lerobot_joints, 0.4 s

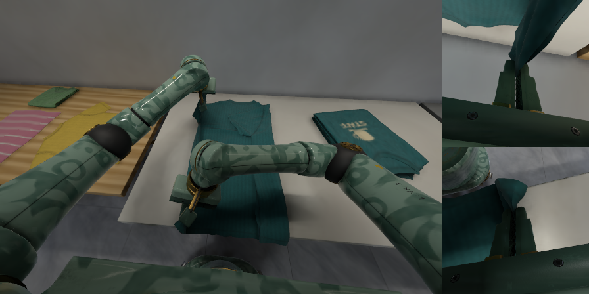R joints 74 7 -87 113 102 -88 125, 270 113 57, -27 38 -89, 0 92 40, 4. L joints 74 13 -52 70 48 -89 68, 737 128 139, 71 5 -71, -2 100 5, 4. Torso joints 280. Base. Camera 165 6 489, 62 5 -78, 8 -100 0
{"right_j1.pos": 74.3, "right_j2.pos": 6.9, "right_j3.pos": -86.9, "right_j4.pos": 113.1, "right_j5.pos": 102.2, "right_j6.pos": -87.7, "right_j7.pos": 125.0, "right_grip.pos": 3, "left_j1.pos": 73.7, "left_j2.pos": 13.1, "left_j3.pos": -52.4, "left_j4.pos": 69.8, "left_j5.pos": 48.1, "left_j6.pos": -89.0, "left_j7.pos": 68.1, "left_grip.pos": 4, "t1.pos": 280.2, "forward.pos": 0.0, "left.pos": 0.0, "turn_left.pos": 0.0}

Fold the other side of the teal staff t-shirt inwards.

{"right_j1.pos": 71.8, "right_j2.pos": 11.1, "right_j3.pos": -85.4, "right_j4.pos": 116.8, "right_j5.pos": 99.4, "right_j6.pos": -85.3, "right_j7.pos": 122.2, "right_grip.pos": 6, "left_j1.pos": 75.4, "left_j2.pos": 9.3, "left_j3.pos": -54.8, "left_j4.pos": 67.3, "left_j5.pos": 47.0, "left_j6.pos": -88.2, "left_j7.pos": 69.4, "left_grip.pos": 6, "t1.pos": 279.8, "forward.pos": 0.0, "left.pos": 0.2, "turn_left.pos": 0.0}
